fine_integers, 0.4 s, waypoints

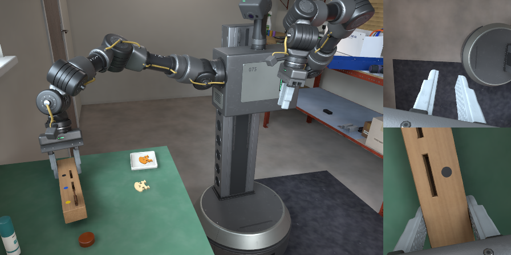R 413 -814 40, 25 5 -97, 17 -99 -1, 50. L 431 -134 205, -2 -12 -99, -98 22 -1, 25. Camera 1206 -671 518, -87 26 -41, 27 96 2
41273,-81356,4011,-30743,-2642,-3999,4989,43144,-13366,20468,19101,-23815,1203,2470

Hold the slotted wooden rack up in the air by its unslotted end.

41142,-81393,2188,-30758,-2558,-3981,4004,43099,-13285,20444,19101,-23803,1169,2470
